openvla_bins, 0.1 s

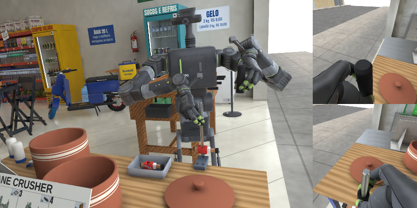R 200 74 1043, 56 83 1, -38 26 -89, 18, tips 15 27 124, 24 58 125, 6 62 125, -10 42 56, -22 42 51. L 338 -69 935, -47 88 3, -33 -21 92, 23, tips 17 -27 124, 24 -62 126, 7 -66 125, -10 -43 56, -22 -42 51. Base. Camera 556, -10 -96 -25

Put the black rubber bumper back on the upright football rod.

130 140 131 128 128 128 10 128 129 128 128 128 128 128 128 128 128 128 128 128 128 128 128 128 128 128 128 128 20 128 128 128 128 128 128 128 128 128 128 128 128 128 128 128 128 128 128
